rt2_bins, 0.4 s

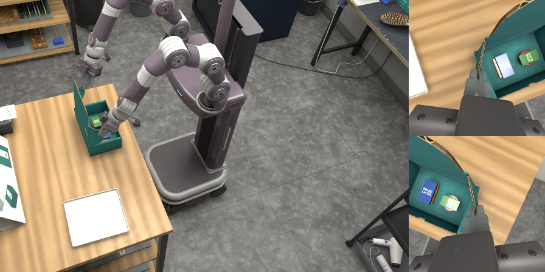R 509 -145 981, 41 18 -89, 51 -86 6, 2. L 517 124 981, 41 -21 -89, -56 -83 -7, 2. Base. Camera 761 1114 2400, -36 -47 -81, -88 45 13

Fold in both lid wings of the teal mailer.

0 118 139 124 135 121 77 247 118 118 124 121 121 179 247 128 128 128
